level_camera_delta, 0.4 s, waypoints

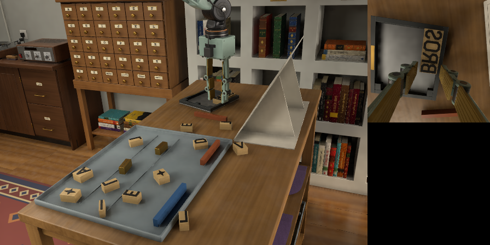R 111 490 1356, 0 100 0, 72 0 -69, 55. Camera 533, -2 41 91, 100 6 0

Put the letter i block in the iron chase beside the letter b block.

R500500500500499500501
